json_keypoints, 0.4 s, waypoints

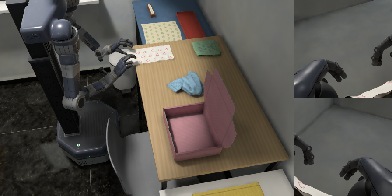R 401 -14 883, 89 42 -19, 21 -1 98, 51, tips 15 14 124, 24 80 125, 6 80 125, -10 40 66, -21 39 60. L 401 97 882, 89 -42 -19, -21 0 -98, 52, tips 15 -13 124, 24 -80 125, 6 -81 125, -10 -40 66, -22 -39 59. Base. Camera 296 -1223 1996, 10 62 -78, 98 -17 -1
{"right": {"points": [294.0, -64.5, 904.9, 393.4, -14.1, 847.8, 408.1, -14.6, 917.5], "thumb": [15.0, 13.8, 124.4], "index": [23.5, 79.9, 125.4], "middle": [6.3, 80.1, 125.3], "ring": [-9.6, 40.1, 66.3], "little": [-21.5, 39.1, 59.7]}, "left": {"points": [294.9, 148.2, 904.4, 393.8, 97.4, 846.5, 408.7, 97.4, 916.9], "thumb": [15.0, -13.3, 124.2], "index": [23.8, -80.0, 125.1], "middle": [6.2, -80.5, 125.0], "ring": [-9.8, -40.2, 65.9], "little": [-21.6, -39.4, 59.5]}, "base": [0.0, 0.0, 0.000]}

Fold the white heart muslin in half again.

{"right": {"points": [293.4, -63.8, 901.4, 394.4, -13.5, 852.4, 405.8, -13.8, 906.0], "thumb": [15.1, 22.2, 124.5], "index": [23.6, 70.8, 125.5], "middle": [6.3, 70.9, 125.3], "ring": [-9.7, 40.1, 66.8], "little": [-21.4, 39.2, 59.7]}, "left": {"points": [294.6, 147.7, 901.1, 395.1, 96.8, 851.3, 406.7, 96.9, 905.7], "thumb": [15.1, -21.8, 124.3], "index": [23.8, -71.5, 125.1], "middle": [6.2, -71.8, 125.0], "ring": [-9.9, -40.2, 66.0], "little": [-21.4, -39.4, 59.5]}, "base": [0.2, 0.0, 0.000]}
